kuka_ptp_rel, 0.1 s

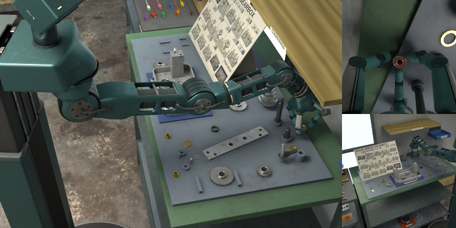R joints -20 71 32 -11 -55 -165, 747 214 894, 15 2 -99, -98 -12 -15, 39, tips 0 -27 152, 25 14 152, -24 14 152. Torso joints 533. Base. Camera 385 -923 1941, -5 75 -66, 100 6 -1

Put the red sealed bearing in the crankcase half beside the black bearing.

PTP_REL {A1 -0.02, A2 0.12, A3 -0.68, A4 -0.09, A5 0.52, A6 0.15}
GRIP(31.5)
SET_index({index_x -1.1, index_y -0.6, index_z 0.0})
